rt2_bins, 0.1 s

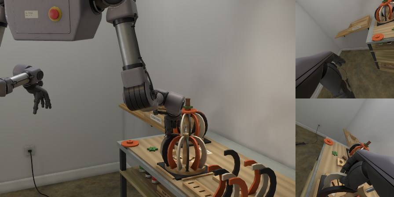R 398 -313 173, 9 5 -99, 95 30 11, 5, tips 15 36 124, 21 57 126, 5 55 126, -12 43 56, -28 40 51. L 372 324 259, 0 0 -100, -100 0 0, 96, tips 15 12 123, 26 -105 124, 5 -106 125, -16 -106 122, -40 -102 103. Base. Camera -1172 -693 697, 93 28 -21, 29 -96 0

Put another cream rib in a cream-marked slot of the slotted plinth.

0 128 128 128 128 128 128 243 128 128 128 128 129 128 128 128 128 128 128 128 128 128 128 128 128 128 128 128 128 0 128 128 128 128 128 128 128 128 128 128 128 128 128 128 128 128 128 128
